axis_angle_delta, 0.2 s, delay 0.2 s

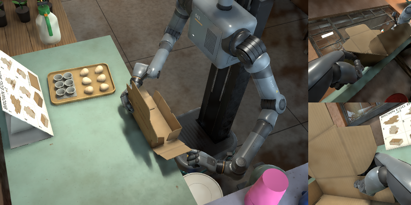R 506 25 843, 16 88 -45, 98 -7 20, 0, tips 18 41 123, 24 56 124, 6 52 124, -13 49 120. L 408 358 781, 56 -53 -63, -46 44 -78, 0, tips 36 -77 95, 30 -110 120, 6 -40 65, -13 -38 60. Base. Camera 962 914 2080, -35 -54 -76, -87 49 4

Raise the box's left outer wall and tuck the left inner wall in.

right position: -0.1 0.1 -1.0; rotation: -0.51 0.86 0.03 1.1; thumb: 0.3 3.4 -1.9; index: -0.2 -2.5 -1.3; middle: 0.0 -1.4 -0.8; ring: 0.0 -0.3 -0.2
left position: -7.1 -1.8 0.4; rotation: 0.72 0.69 0.02 3.1; thumb: 0.0 0.0 0.0; index: 0.0 -0.1 0.0; middle: 0.0 0.0 0.1; ring: 0.0 0.0 0.0
base: 0.0 0.0 0.0
